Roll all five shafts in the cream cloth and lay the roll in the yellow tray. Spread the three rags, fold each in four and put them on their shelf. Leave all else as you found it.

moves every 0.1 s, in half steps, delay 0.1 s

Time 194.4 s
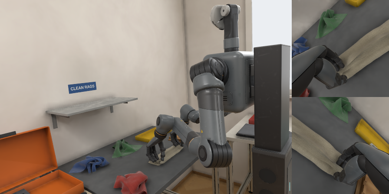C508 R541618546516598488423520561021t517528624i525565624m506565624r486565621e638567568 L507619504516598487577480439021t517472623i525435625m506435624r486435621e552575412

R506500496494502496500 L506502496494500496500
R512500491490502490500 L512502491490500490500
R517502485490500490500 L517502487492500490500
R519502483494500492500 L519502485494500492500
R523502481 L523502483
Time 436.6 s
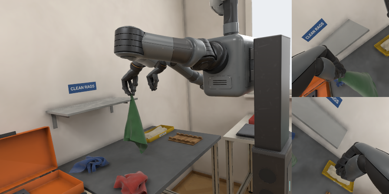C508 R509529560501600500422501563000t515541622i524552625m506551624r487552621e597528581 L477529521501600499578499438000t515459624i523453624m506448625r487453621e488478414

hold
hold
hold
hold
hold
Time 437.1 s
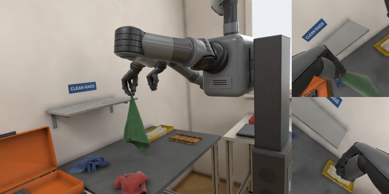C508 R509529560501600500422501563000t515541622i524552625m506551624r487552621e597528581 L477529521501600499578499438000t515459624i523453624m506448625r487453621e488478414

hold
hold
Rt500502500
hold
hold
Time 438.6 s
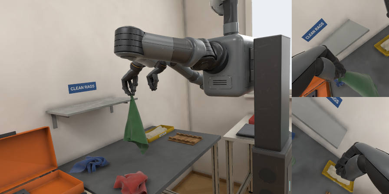C508 R509529560501600500422501563000t515542622i524552625m506551624r487552621e597528581 L477529521501600499578499438000t515459624i523453624m506448625r487453621e488478414

hold
hold
hold
hold
hold
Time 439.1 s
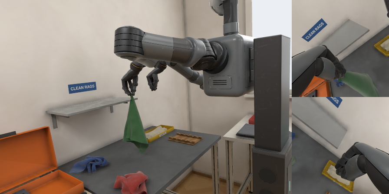C508 R509529560501600500422501563000t515542622i524552625m506551624r487552621e597528581 L477529521501600499578499438000t515459624i523453624m506448625r487453621e488478414

Ri500498499
hold
hold
hold
hold
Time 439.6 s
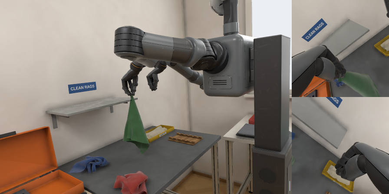C508 R509529560501600500422501563000t515542622i524552625m506551624r487552621e597528581 L477529521501600499578499438000t515459624i523453624m506448625r487453621e488478414

hold
hold
hold
hold
hold
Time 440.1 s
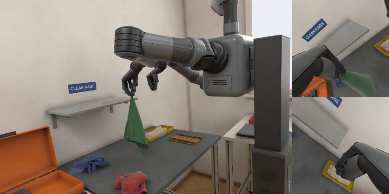C508 R509529560501600500422501563000t515542622i524552625m506551624r487552621e597528581 L477529521501600499578499438000t515459624i523453624m506448625r487453621e488478414

hold
hold
hold
R506508506 L508500504502502500500
R511516514 L516500511
R515522521 L521500515500504502500
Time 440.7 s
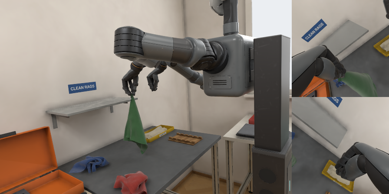C508 R510531562501600500422501563000t515542622i524552625m506551624r487552621e599529581 L480529522501600500577499437000t515459624i523453624m506448625r487453621e487479415

R517528527 L523500517500506502500
R521534533 L529500519502506502500
R525538535 L531502521502506502500
R526542537 L537502524502508502500
R528544539 L541500526502508502500
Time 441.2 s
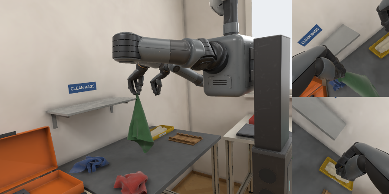C508 R516540570501600500422501563000t515542622i524552625m506551624r487552621e611533583 L487530527499600501574501432000t515459624i523453624m506448625r487453621e484483420

R528544541500500502500 L543500528502508502500
R528544541 L543502530504508502500
R528544541 L543504528504510502500
R526544539 L543502528502510502500
R526544539 L541502528502508502500
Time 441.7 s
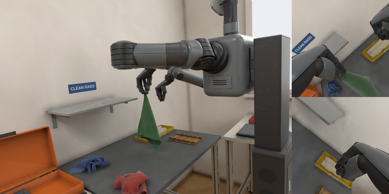C508 R523552581500600500422500563000t515542622i524552625m506551624r487552621e626536583 L499530535497600504568505426000t514458624i523453624m506448626r487453621e481488431

R528546539 L541502530504508502500e492508542
R528546541t501501499 L543502528502508502500e492506544
R528544541 L543500528502510502500
R528544539e542496498 L541502528502510502500
R526542537 L537502526504508502500
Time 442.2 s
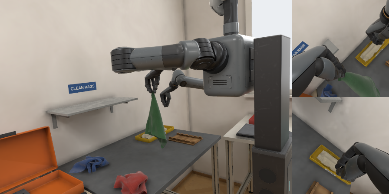C508 R530565593500600500422500563000t516541622i524552625m506551624r487552621e638537582 L510531544495600506561508421000t514458624i523453624m506448626r487453621e479491443

R525540535 L533502521504506500500
R523536533 L529502519502506500500
R519530529 L525502515502506500500
R517526525 L521500513502504502500
R513520517 L516500511
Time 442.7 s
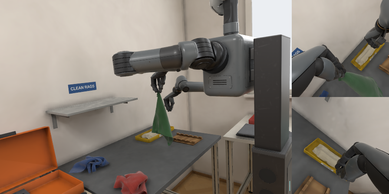C508 R536574601500600500422500563000t516541622i524552625m506551624r487552621e645537580 L518531549494599508557510418000t514458624i523453624m506448626r487453621e479494451

R510514510 L512500509500502500500
R504506506 L506500504
hold
hold
hold
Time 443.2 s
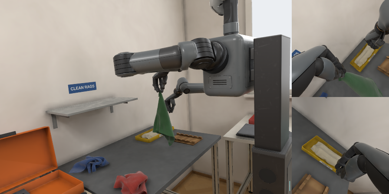C508 R537576603500600500422500563000t516541622i524552625m506551624r487552621e646537580 L519531550494599508556510418000t514458624i523453624m506448626r487453621e480494453

R500500500
hold
hold
hold
hold
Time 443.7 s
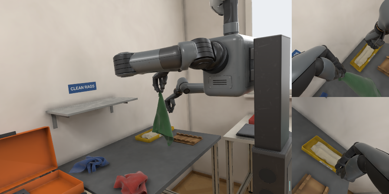C508 R537576603500600500422500563000t516541622i524552625m506551624r487552621e646537580 L519531550494599508556510418000t514458624i523453624m506448626r487453621e480494453

hold
hold
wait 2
L500502498
Rt501500500i500501500m500501500r500502500 L496512492
Rt500492501i501508501m500508500r499508500 L489524484498502500500
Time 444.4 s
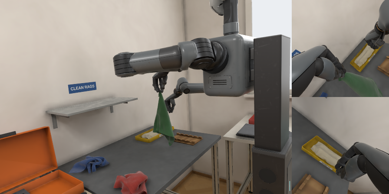C508 R537576603500600500422500563000t516541622i524552625m506551624r487552621e646537580 L519532550494599508556510418000t514458624i523453624m506448626r487453621e479495452

Rt500484501i501515500m500514500r499516501 L479534471498502498500
Rt500484501i501515501m500511500r499511500 L472542463496500496500
Ri501510500m500510500r499508499 L472540461496500496500e504522442
Rt501496500r500504499 L473534465496500498500e514572447
L473530467496500498500e528612447
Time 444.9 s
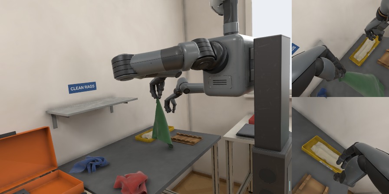C508 R537576603500600500422500563026t516524623i525568625m506566624r486567621e646536580 L513542541497600506556507417000t514458624i523453624m506448626r487453621e481503438

L468534459496500498500e547624440
L458540448494500498500e557610428
Rt500501501 L456550442494498498500e555574424
L460556444496498498500e541526422
Rt500501500 L464558448e529494425
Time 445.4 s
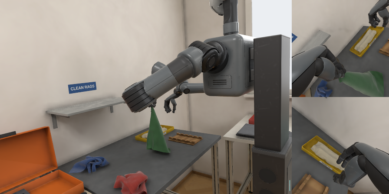C508 R537576603500600500422500563028t517524624i526569625m506568624r485569621e646536580 L503553528500600501556501417000t514458624i523453624m506448626r487453621e494525419

L464560452498500500500
L466564455
L466564457
L468564455
L468564455
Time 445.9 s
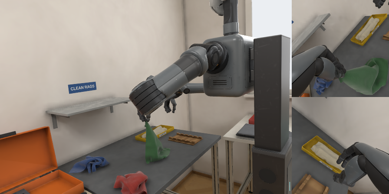C508 R537576603500600500422500563027t517525623i526569625m506568624r485569621e646537580 L493570515500600500556500417000t514458624i523453624m506448626r487453621e501521402

L468564455
L468564455
L468564457
L466564457
L466564455
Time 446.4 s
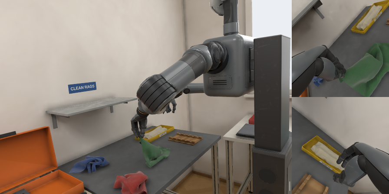C508 R537576603500600500422500563027t517525623i526569625m506568624r485569621e646537580 L484588503500600500556500417000t514458624i523453624m506448626r487453621e507518394

L468564455
L470560459
L473552465
L479538473e506502496
L487528481e504502498
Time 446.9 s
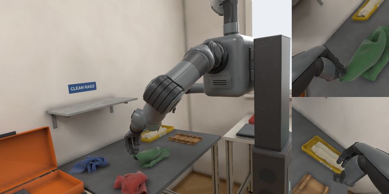C508 R537576603500600500422500563027t517525623i526569625m506568624r485569621e646537580 L475604491500600500556500417000t514458624i523453624m506448626r487453621e511519391

L492514490e502502500
Le502500498
L500500500
hold
hold
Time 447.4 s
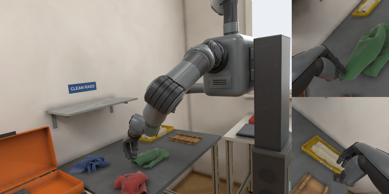C508 R537576603500600500422500563027t517525623i526569625m506568624r485569621e646537580 L475606490500600500556500417000t514458624i523453624m506448626r487453621e511520391

hold
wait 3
L490500510
L475500519500502500500
R500500500 L463500530
L452500542500504500500
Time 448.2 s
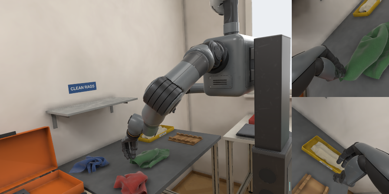C508 R537576603500600500422500563027t517525623i526569625m506568624r485569621e646537580 L470606493500600500555500416000t514458624i523453624m506448626r487453621e508521395

L448502550500506500500
L446502554502506500500
L450504556502506500500
L453506558500506502500
L457508562500508502500
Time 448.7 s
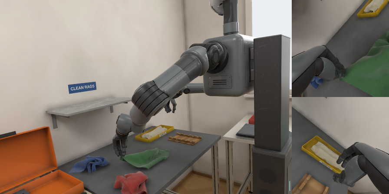C508 R537576603500600500422500563027t517525623i526569625m506568624r485569621e647537580 L457607507500600500551500414000t514458624i523453624m506448626r487453621e498525410

L459510564500510500500
L461510566500510500500
L465512567500508502500
L469516567500506502500
L471518567500506500500
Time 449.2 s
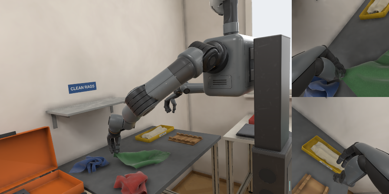C508 R537576603500600500422500563027t517525623i526569625m506568624r485569621e647537580 L446611525500600500543500410000t514458624i523453624m506448626r487453621e492529430

L475518563502506500500
L480518557502506502500
L484514541500504502500
L489508528
L493504514500500500500
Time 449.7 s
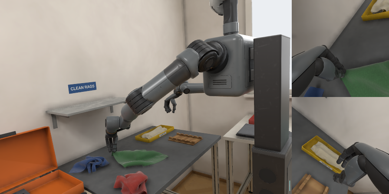C508 R537576603500600500422500563027t517525623i526569625m506568624r485569621e647537580 L440615539500600500539500408000t513456623i524453624m506450625r487453621e491531447

hold
hold
Lt503501500i500496501m500499500r500496500
hold
Lm500500499
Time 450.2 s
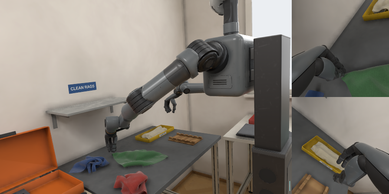C508 R537576603500600500422500563027t517525623i526569625m506568624r485569621e647537580 L440615541500600500539500408000t515458624i524449625m506449625r487451620e491531448

Lt502494498i500503498m500502498
Lt502491497i500505498m500503498
Lt502492497m500502499
Lt502497499i500502500m500501500
Lt501498499i500501499
hold
Li500501499
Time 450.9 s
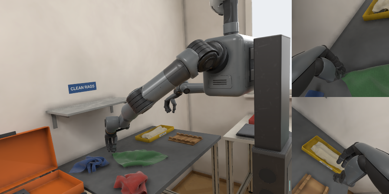C508 R537576603500600500422500563027t517525623i526569625m506568624r485569621e647537580 L440615541500600500539500408000t516458623i524448624m506449625r487449621e491531448

Lt501496499i500502500
Lt501497499i500501500m500500499r500498500
Lt501505500i501494500m500494500r499493501
Lt501514500i501487501m500490500r499486501
Lt501517500i502482501m500488500r499489500
Li501489500m500488500r499492499
Lt500505500r499494500
